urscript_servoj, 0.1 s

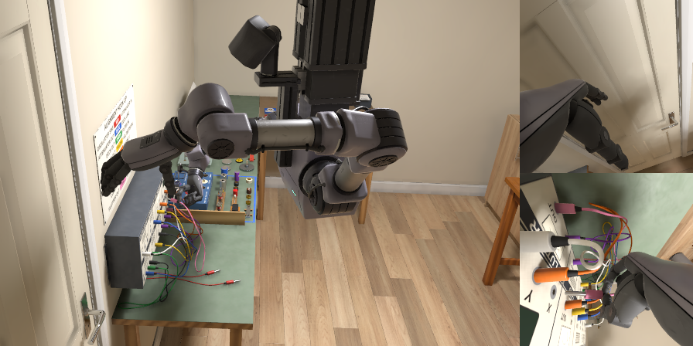R joints -15 64 70 127 -73 107, 361 -521 1034, 68 73 -7, -36 24 -90, 0, tips 13 36 108, 21 49 110, 5 45 63, -12 43 56, -28 40 51. L joints 0 138 86 -22 50 164, 503 367 1621, 13 -18 -98, -98 15 -16, 96, tips 15 12 123, 26 -105 124, 5 -106 125, -16 -106 122, -40 -102 103. Torso joints 655. Base. Camera 502 1241 2103, -23 -86 -47, -97 24 4
servoj([-0.2543, 1.1199, 1.2217, 2.2111, -1.2823, 1.8602]) # right
rq_move(255) # right
set_thumb([0.013, 0.036, 0.108]) # right
set_index([0.021, 0.049, 0.110]) # right
set_middle([0.005, 0.045, 0.063]) # right
set_ring([-0.012, 0.043, 0.056]) # right
set_little([-0.028, 0.040, 0.051]) # right
servoj([0.0004, 2.4023, 1.4981, -0.3873, 0.8730, 2.8588]) # left
rq_move(0) # left
set_thumb([0.015, 0.012, 0.123]) # left
set_index([0.026, -0.105, 0.124]) # left
set_middle([0.005, -0.106, 0.125]) # left
set_ring([-0.016, -0.106, 0.122]) # left
set_little([-0.040, -0.102, 0.103]) # left
set_torso([0.655])
set_base([0.000, 0.000, 0.0000])

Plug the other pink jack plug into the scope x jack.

servoj([-0.2034, 1.0958, 1.1943, 2.1675, -1.3120, 1.8767]) # right
rq_move(254) # right
set_thumb([0.016, 0.042, 0.105]) # right
set_index([0.021, 0.042, 0.105]) # right
set_middle([0.005, 0.045, 0.062]) # right
set_base([0.000, 0.000, 0.0001])
